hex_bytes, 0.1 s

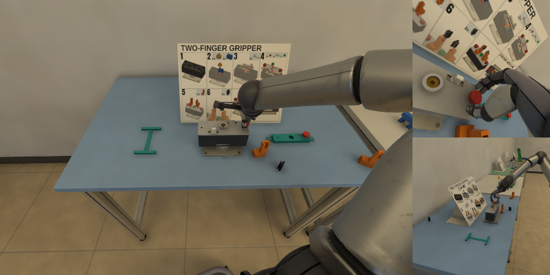R 132 426 439, 0 100 -1, 38 1 92, 31, tips 12 18 104, 20 61 105, 5 61 105, -9 33 55. Base. Head -20 49. Camera 539, 0 75 66, 100 0 0

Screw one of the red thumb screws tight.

8008008008077FF5D79E2800800800800800800800800800800800800800800800800800
